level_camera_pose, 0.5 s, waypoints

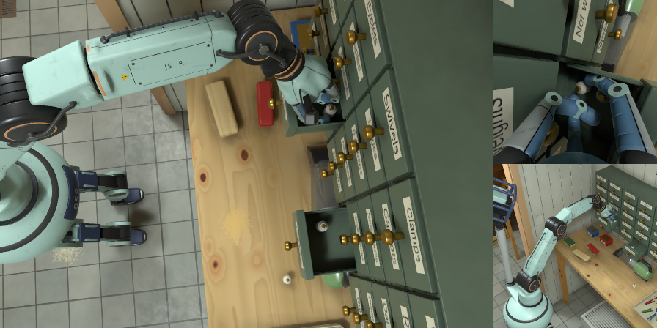R 163 753 261, 61 77 -19, -74 64 22, 36, tips 0 26 103, 24 13 151, -22 11 150. Camera 1128, 0 98 19, 100 0 0
R541688315561577481426564522036t500500500i500500500m500500500

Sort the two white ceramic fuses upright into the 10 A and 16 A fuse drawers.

R526664319557577471420561503039t500502500i501501501m498503498
